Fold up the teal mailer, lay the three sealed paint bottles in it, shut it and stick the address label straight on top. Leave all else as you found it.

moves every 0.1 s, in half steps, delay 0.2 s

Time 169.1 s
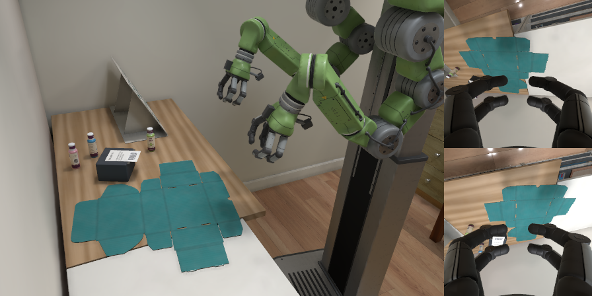C530 R505618537466590472531483406030t518477631i518523630m482523630r482477630e593601566 L525618456457590509516517403030t518523631i518477631m482477631r482523631e608612468

B515499501
hold
hold
hold
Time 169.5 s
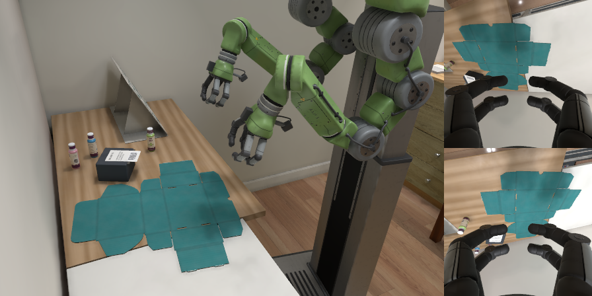C530 R494618533466590472532483407030t518477631i518523630m482523630r482477630e581601563 L514618453457590509517517403030t518523631i518477631m482477631r482523631e598612466

hold
hold
hold
hold
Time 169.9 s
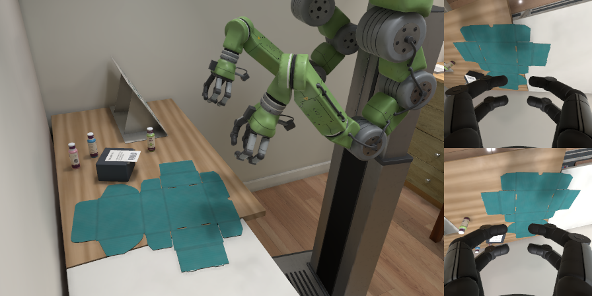C530 R495618534466590472532483407030t518477631i518523630m482523630r482477630e581601563 L516618454457590509517517403030t518523631i518477631m482477631r482523631e598612466

hold
hold
hold
R504500500 L504500500
